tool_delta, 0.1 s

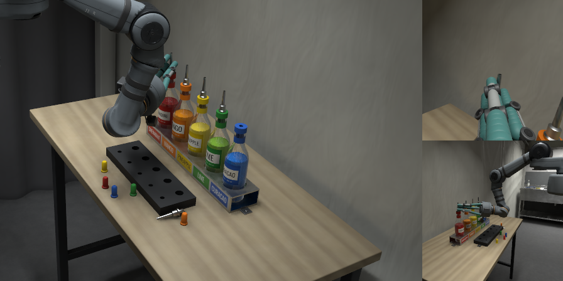R -61 644 1555, 31 -13 94, 53 -80 -29, 15. Camera 883, 4 49 87, 100 -9 0

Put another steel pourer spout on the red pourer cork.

R496495499500500500492
